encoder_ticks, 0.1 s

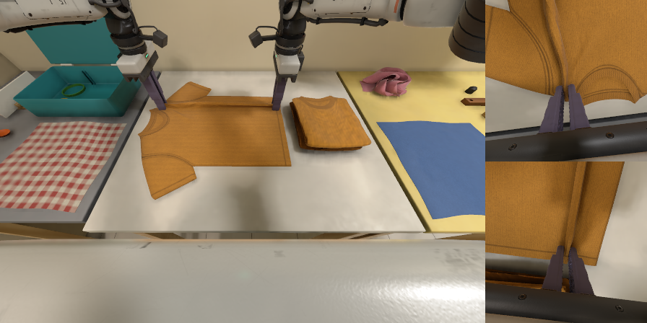R joints 109 8 -127 53 -53 77 -55, 598 -112 815, 0 0 -100, 100 -1 0, 10. L joints 109 28 -125 58 -61 78 -68, 601 274 815, 0 0 -100, -100 1 0, 9. Torso joints 216. Base. Head 0 57. Camera 139 0 1172, 54 0 -84, 0 -100 0
3289,2135,603,2649,1442,2920,1424,10,3292,2363,625,2710,1351,2939,1272,9,216,0,0,2048,2048,2700

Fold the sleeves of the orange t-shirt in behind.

3286,2135,602,2650,1441,2917,1425,7,3290,2364,625,2709,1351,2937,1271,8,216,0,0,2048,2048,2700
